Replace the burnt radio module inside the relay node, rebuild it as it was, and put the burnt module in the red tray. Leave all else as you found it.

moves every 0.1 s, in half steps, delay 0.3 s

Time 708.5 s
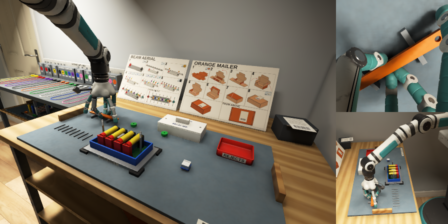C522 R432576422500600500544500590014t500476647i590471645m507508648r493508647l410471645e433471328

R501470497t500493500i515495491m507510500r493511500l487496492
R502460495t500496500i517495489m507511500r493510500l483495489
R505460490498494501500t500500501i514496490l486495490
R507466480496486501500i509497492l490497492
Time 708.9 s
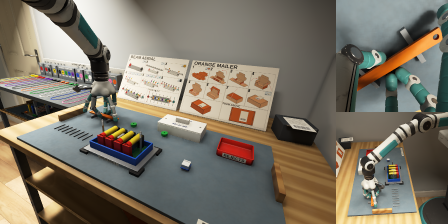C522 R432574422500600500544500590023t500471646i594469643m509511646r491511646l407470643e433471328

R517468459491470504500t500502500i505498495l494498495
R526464439484450504500t500503500i502499498
R536458416475432503500t500503500i502499498l498499498
R543454398470418501500t500503500r500501500
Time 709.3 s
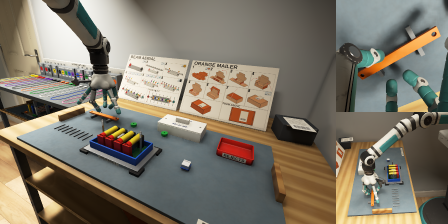C522 R433567419499600498536502593038t500469647i610464632m515521647r485520646l390464632e433463327

R542452392469412497500t500503500i504499496
R544452389469410492500i504499496
R541454388471410485500
R540456391473412480500
